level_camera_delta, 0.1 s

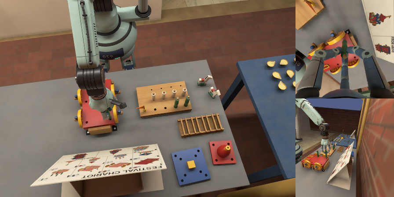R -175 810 362, 1 100 0, -78 0 -63, 12, tips 0 -15 146, 13 7 146, -11 7 146. Base. Camera 968, -1 89 46, 100 1 0

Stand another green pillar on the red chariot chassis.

R500504500499500499488t500518491i477487485m521487485
